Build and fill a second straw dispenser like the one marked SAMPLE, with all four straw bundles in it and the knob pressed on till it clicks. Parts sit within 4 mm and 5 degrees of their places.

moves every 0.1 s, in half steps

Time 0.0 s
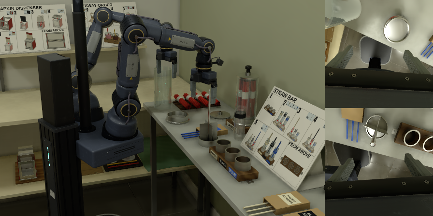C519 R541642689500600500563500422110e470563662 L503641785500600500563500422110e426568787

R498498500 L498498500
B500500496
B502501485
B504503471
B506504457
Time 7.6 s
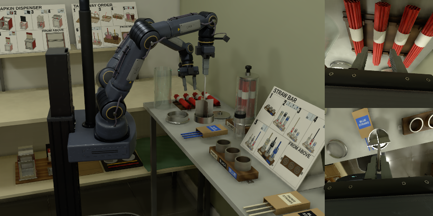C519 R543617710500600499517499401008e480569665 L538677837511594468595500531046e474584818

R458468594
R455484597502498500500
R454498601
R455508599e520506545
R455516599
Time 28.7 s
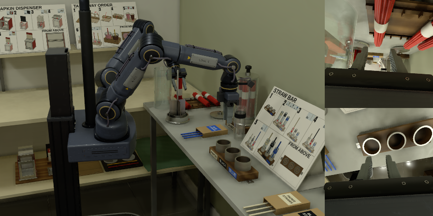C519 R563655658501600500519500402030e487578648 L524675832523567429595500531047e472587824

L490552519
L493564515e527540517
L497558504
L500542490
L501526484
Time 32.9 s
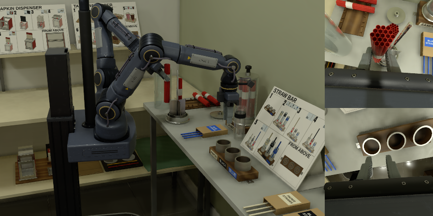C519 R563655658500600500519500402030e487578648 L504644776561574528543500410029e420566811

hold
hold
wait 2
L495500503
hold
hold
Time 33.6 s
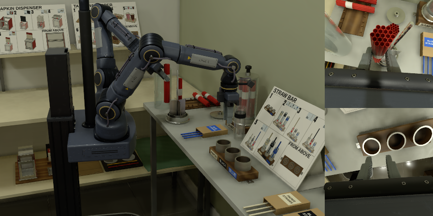C519 R563655658500600500519500402030e487578648 L504644777560575528543499410029e420566812

hold
L518510491
L536522484500500498500
L536530482
L525532484498500498500
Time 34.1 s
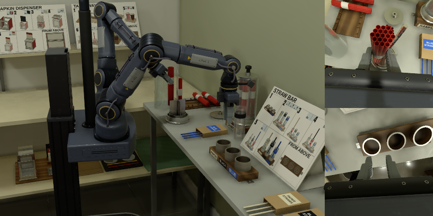C519 R563655658500600500519500402030e487578648 L509648774561574529543500410029e427563804

L512536492
L503540496
L498540500
L498540502
L498536502e525496466
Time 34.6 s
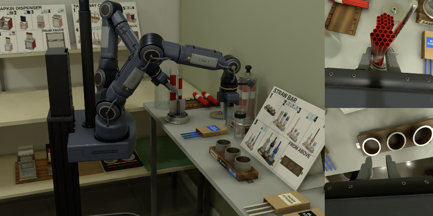C519 R563655658501600500519500402030e487578648 L511658773561574528543499410029e435561796

L496530501500500502500
L496516499
hold
L498500502
hold
L498500502500500500518
hold
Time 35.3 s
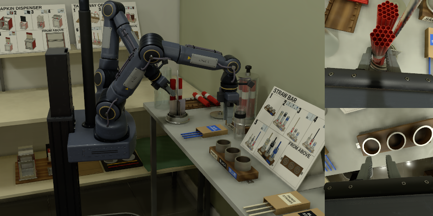C519 R563655658500600500519500402030e487578648 L511662773561574528543499410029e437560793

hold
hold
hold
hold
hold
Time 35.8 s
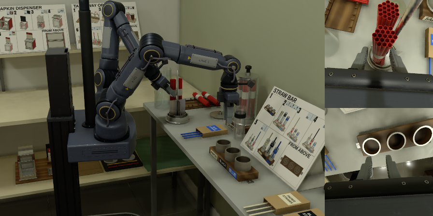C519 R563655658500600500519500402030e487578648 L511662773561574528543499410047e437560793

hold
hold
hold
hold
L475480491
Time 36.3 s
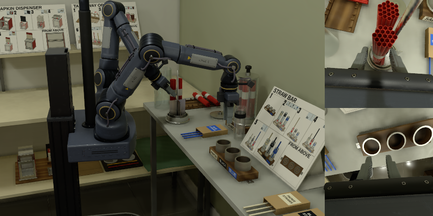C519 R563655658500600500519500402030e487578648 L511662773560574528543499410047e437560793

L452460487498496502500
L434454495487482506500
L431460511473468511500
L441466523466460516500
L456470528466458516500
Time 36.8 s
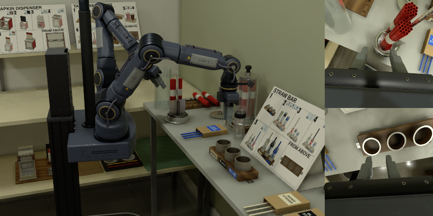C519 R563655658500600500519500402030e487578648 L496652774548584525562488423047e423564809

L475474536464458516500
L492478543464456516500
L517486552464456516500
L538490556466458516500
L557496562466458516500
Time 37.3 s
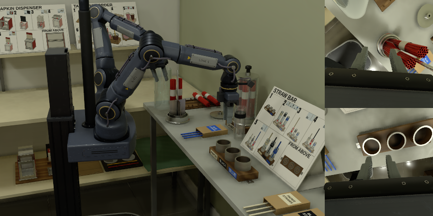C519 R563655658501600500519500402030e487578648 L499648787527596511589479458047e416568814

L567500564467460514500
L573500565467460514500
L573502565467458514500
L571508564467458514500
L571514564467458512500
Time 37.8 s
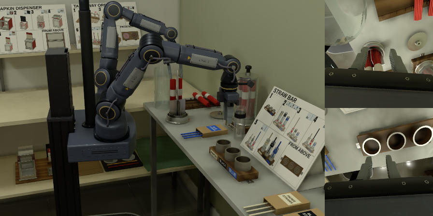C519 R563655658501600500519500402030e487578648 L519649804513598488599486500047e436562801

L569520564469462512500
L569526566471466511500
L566536570480476506500
L565544574489486502500
L563552575494492501500
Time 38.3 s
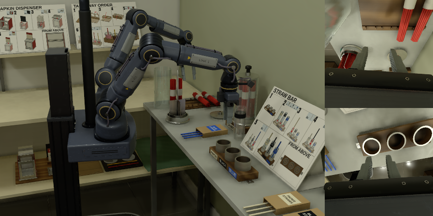C519 R563655658501600500519500402030e487578648 L537659823511595472597496525047e465571801

L559560572494492501500
L554564569493492503500
L550566569496492501500
L542558559496494501500
L531544542
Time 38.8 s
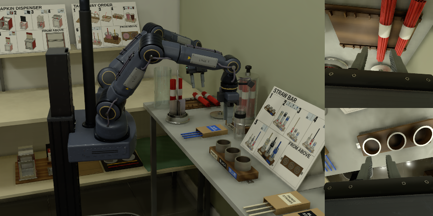C519 R563655658501600500519500402030e487578648 L550675840510594468595500530047e485590812

L518524524498498500500
L505506507500498498500
hold
hold
hold
hold
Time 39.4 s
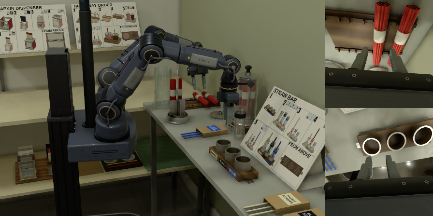C519 R563655658500600500519500402030e487578648 L552677842511594468595500531047e487595814

L500498498
hold
hold
hold
L493520513
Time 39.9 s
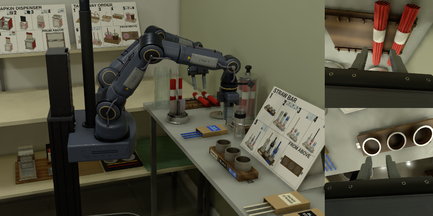C519 R563655658500600500519500402030e487578648 L552677842511594468595500531047e488595814

L490544522e514528511
L491556513
L496554497
L502540488
L502526490
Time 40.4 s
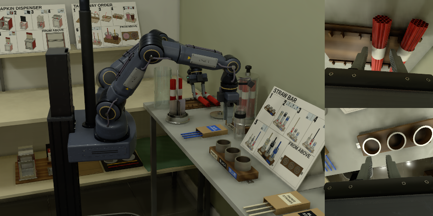C519 R563655658501600500519500402030e487578648 L551690843511594468595500531047e491600816

L499514494
L498504498
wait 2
L498498500500500500460
L498498500500500500460
L498498500500500500460
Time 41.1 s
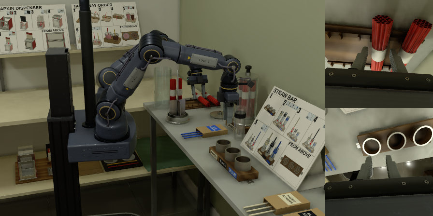C519 R563655658501600500519500402030e487578648 L551691842511594468595500531046e491601816

hold
L498498500500500500462
hold
L498482498
L497452493
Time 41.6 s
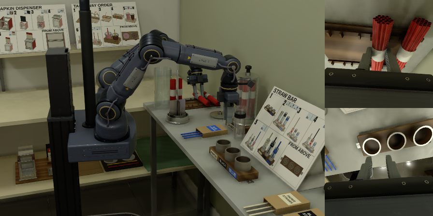C519 R563655658500600500519500402030e487578648 L551689842511594468595500531029e491601815

L497428475508502502500
L492426444524504505500
L493432417533504506500
L491436407537504507500
L491440407537506507500
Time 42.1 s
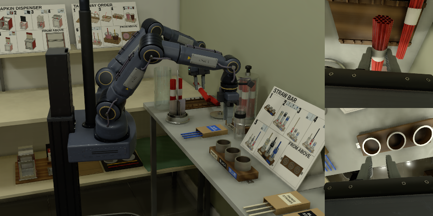C519 R563655658500600500519500402030e487578648 L550671825506599490596497528029e485583797

L489444408537506507500
L487446406539504508500
L485448408541502508500
L482450403545502509500e476492371
L480454404551502510500
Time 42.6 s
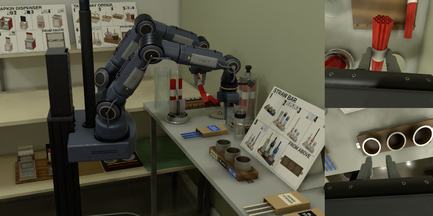C519 R563655658500600500519500402030e487578648 L547657800499596528597494523029e476575768

L478458404555500511500
L478460404555498509500
L476460402555500509500
L474460403555500509500
L467464414553500510500
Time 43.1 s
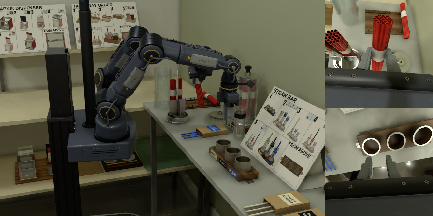C519 R563655657500600500519500402030e487578648 L541647774493570571598490519029e470584735

L459468427554500514500
L452474450551500520500
L449480470548500524500
L458488486537500519500
L476494495520500510500
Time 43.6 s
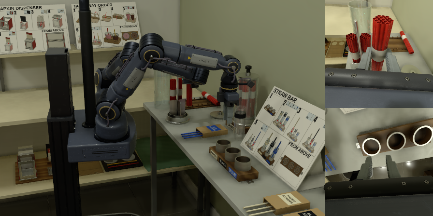C519 R563655657500600500519500402030e487578649 L530642764485534593599499516029e464598717

hold
hold
hold
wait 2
L495500503
hold
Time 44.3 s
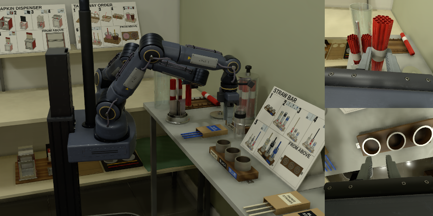C519 R563655657500600500519500402030e487578648 L530642764485533593599500516029e464599716

hold
hold
L479510512
L461522523500500502500
L459530523
L468534516
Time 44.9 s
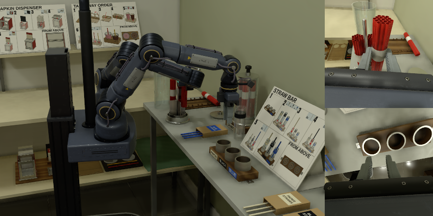C519 R563655658500600500519500402030e487578648 L524646767485533593599500516029e460598715

L482538509
L491542504
L498542502
L498540502
L497536504498500498500
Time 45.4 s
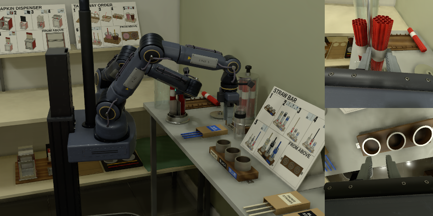C519 R563655657500600500519500402030e487578648 L522657768484533593599500516029e461602713

L498530502
L498516502
hold
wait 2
L498498502500500500518
hold
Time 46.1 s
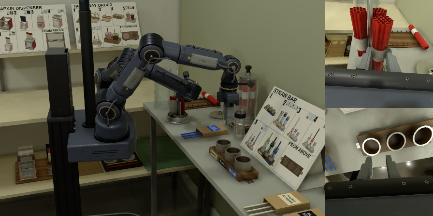C519 R563655657500600500519500402030e487578648 L522661768485534593599500516029e462604712

hold
hold
L498500502
hold
hold
hold
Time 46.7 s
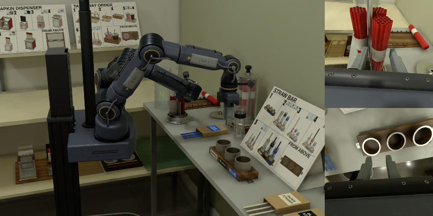C519 R563655657500600500519500402030e487578648 L522661768485534593599500516047e462604712

L502480478
L511464455496500499500
L531464447479498494500
L549480458459496490500
L561490479449494488500
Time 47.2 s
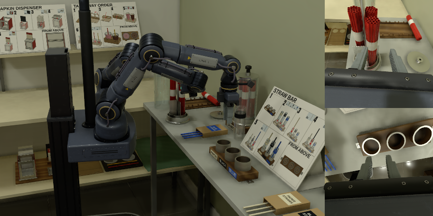C519 R563655657501600500519500402030e487578648 L530655758485552584598499518047e464599716

L560498505451494489500
L556508545461496491500
L550516579471496492500
L542522598477496494500
L540524601479498494500
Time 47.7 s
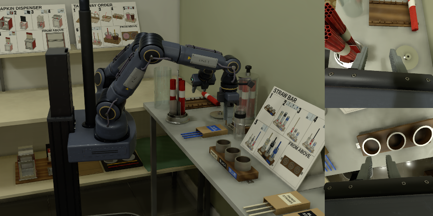C519 R563655658500600500519500402030e487578648 L544658774486575565597498523047e476591733

L536524599479500494500
L536524600479498494500
L535522602479498494500
L535522602479498494500
L531524602479498494500
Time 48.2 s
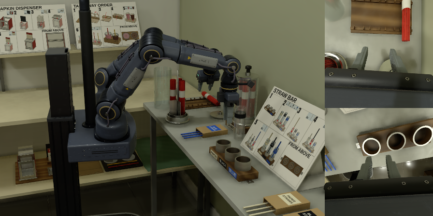C519 R563655658501600500519500402030e487578648 L554665800489587549597498525047e487589752

L530526601479498494500
L528526601477498494500
L526526601475498493500
L523526602469498490500
L520528599465496489500
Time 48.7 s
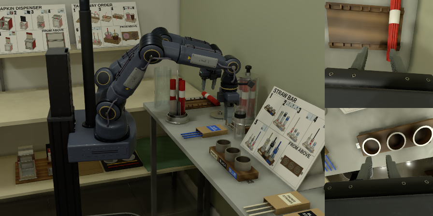C519 R563655658501600500519500402030e487578648 L562672826494596526596498528047e495592777

L518528599463496489500
L517528595465496491500
L512522578471498492500
L507516558479498494500
L502508531489498496500
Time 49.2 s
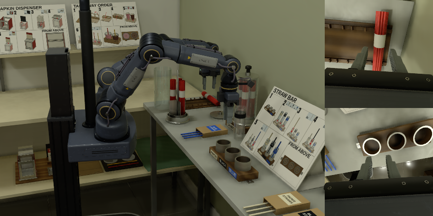C519 R563655658501600500519500402030e487578648 L565678847499600501595500531047e499605804

hold
L498498500
hold
L498502502
L496522501500502500500
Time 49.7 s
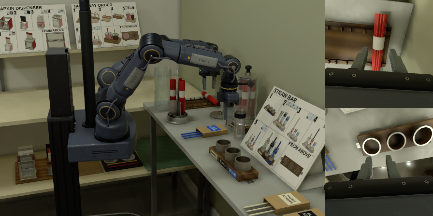C519 R563655658500600500519500402030e487578648 L565679847500600500595500531047e499606806

L493544503
L495552503
L498548502
L498536500
L496526499
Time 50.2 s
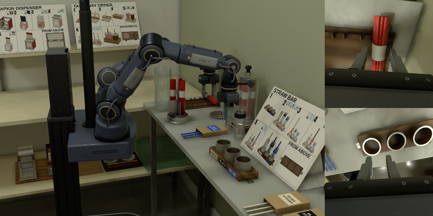C519 R563655658500600500519500402030e487578648 L565690848500600500595500531047e501610807

hold
L498502500
L498498500
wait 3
L498498498
hold
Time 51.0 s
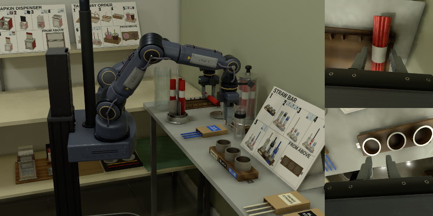C519 R563655658500600500519500402030e487578648 L565692847500600500595500531047e501611807

L498498498
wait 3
L498498500500500500460
L498498500500500500460
L498498500500500500460
hold
L498498500500500500460
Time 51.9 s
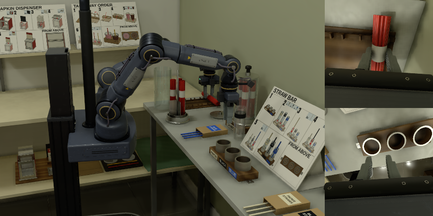C519 R563655658500600500519500402030e487578648 L565691847500600500595500531029e501611807

hold
hold
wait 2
Le493500515
Le487498526
L496500501e486498530
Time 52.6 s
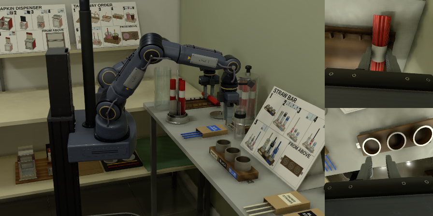C519 R563655658500600500519500402030e487578648 L565691847500600500595500531029e500610809

Le486502530
Le486504530
Le488506528
Le488508528
Le488510528
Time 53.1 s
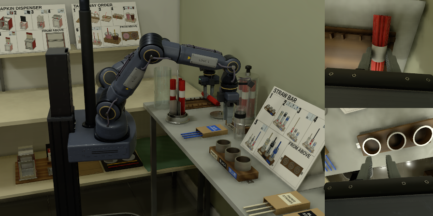C519 R563655658501600500519500402030e487578648 L565691847500600500595500531029e496610817

L498486498
L499458494e491488506
L503434476505504495500e484458489
L508432449519516485500e472420466
L511440423530526479500
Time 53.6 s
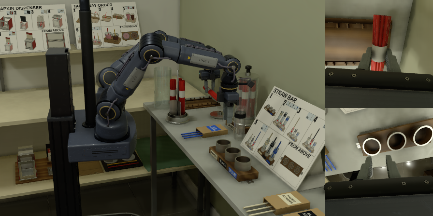C519 R563655658500600500519500402030e487578648 L566680840507599509597491523029e491601816

L513444409533530478500
L514448407535530476500
L515450409535530476500
L516448405535530476500
L514448405535530476500
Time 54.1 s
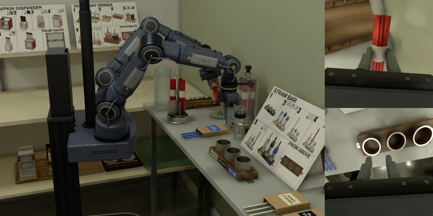C519 R563655658500600500519500402030e487578648 L571666816533588534594469490029e481581798

L512448403535530474500
L506448403537530475500
L498452406537530475500
L487456408535530474500e462476413
L473462409534520482500
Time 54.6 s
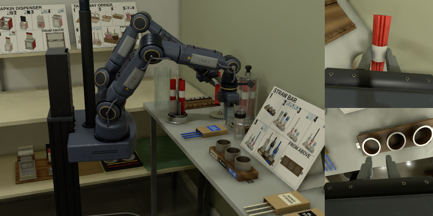C519 R563655658500600500519500402030e487578648 L570654790562564546578458453029e472571774

L456466410534498492500
L442470418535478500500
L431476422532470504500
L420482428531466508500
L413488434529466508500
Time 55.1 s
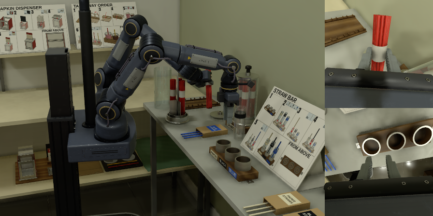C519 R563655657500600500519500402030e487578648 L554647769549547574587473459029e466573752

L406490435529468508500
L406490437529468508500
L402490437529466508500
L401492440529466508500
L399490452531470506500
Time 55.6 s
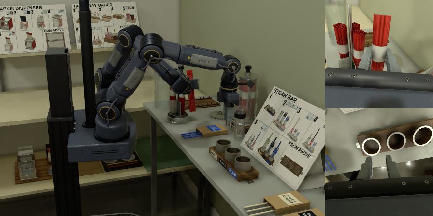C519 R563655657500600500519500402030e487578649 L530645752524526594597486479029e462582732

L405488476531480506500
L418488501529498508500
L437488519527522507500
L455490532523538506500e445466512
L466492538519540506500e448466519
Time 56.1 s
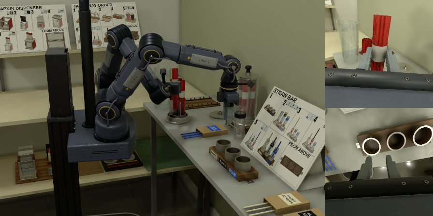C519 R563655658500600500519500402030e487578649 L513642755537503593593497463029e450581727

L475494534513530505500e453478511
L486496518507516503500e471492503
hold
hold
hold
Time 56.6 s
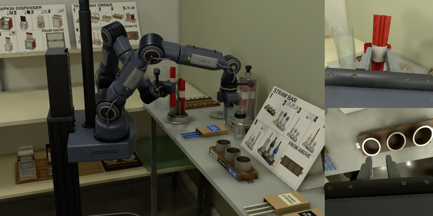C519 R563655657500600500519500402030e487578648 L511641758546500589589501454029e444578728

hold
hold
L497500506
hold
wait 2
L506512520
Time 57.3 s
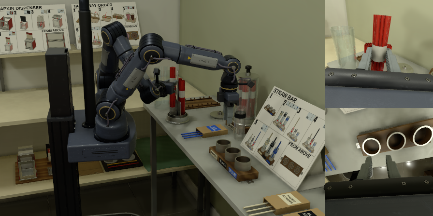C519 R563655658500600500519500402030e487578649 L511641758546500589589501454029e444578728

L514526535502500498500
L517534540
L513536529
L504538519
L500540508
